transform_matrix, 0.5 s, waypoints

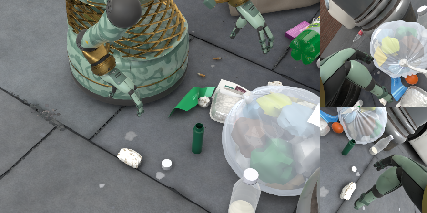R 217 -290 212, 0 0 -100, 100 0 0, 81, tips 13 -10 103, 18 89 104, 3 90 105. L 418 -9 325, 0 0 -100, -100 0 0, 81, tips 13 10 103, 18 -89 104, 3 -89 105. Camera 780 -954 1159, -38 55 -74, 82 57 1
right matrix: 0.001 1.000 -0.001 0.217 1.000 -0.001 0.001 -0.290 0.001 -0.001 -1.000 0.212; gripper: 0.081; thumb: 0.013 -0.010 0.103; index: 0.018 0.089 0.104; middle: 0.003 0.090 0.105
left matrix: 0.000 -1.000 -0.001 0.418 -1.000 0.000 0.001 -0.009 -0.001 0.001 -1.000 0.325; gripper: 0.081; thumb: 0.013 0.010 0.103; index: 0.018 -0.089 0.104; middle: 0.003 -0.089 0.105

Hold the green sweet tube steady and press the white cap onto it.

right matrix: 0.001 1.000 -0.001 0.217 1.000 -0.001 0.000 -0.290 0.000 -0.001 -1.000 0.151
left matrix: 0.000 -1.000 -0.001 0.418 -1.000 0.000 0.001 -0.009 -0.001 0.001 -1.000 0.324
